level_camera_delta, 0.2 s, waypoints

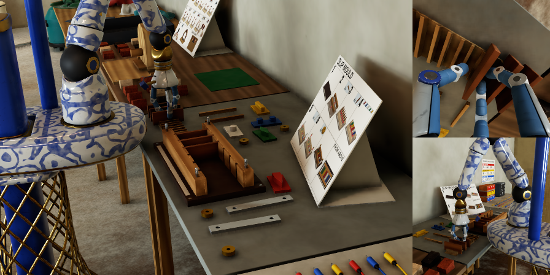R -180 733 2096, 0 100 -1, -28 0 96, 26, tips 0 -32 147, 14 8 147, -13 7 147. Base. Camera 1638, -2 37 93, 100 7 0

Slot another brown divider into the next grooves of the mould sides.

R500500500500500500496t500508500i500500500m500500500 B500500500
